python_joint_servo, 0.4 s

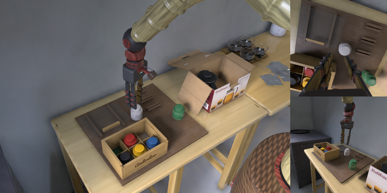R joints 3 32 30 77 1 41 -7, 669 -33 888, 0 1 -100, 4 -100 -1, 38. Torso joints 266. Camera 144 580 1640, 45 -58 -67, -78 -62 1
arm.servo_j([0.059, 0.553, 0.530, 1.351, 0.021, 0.707, -0.115])
arm.gripper.move(0.038)
torso.move(0.266)

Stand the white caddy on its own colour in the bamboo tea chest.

arm.servo_j([0.093, 0.617, 0.522, 1.295, 0.014, 0.700, -0.215])
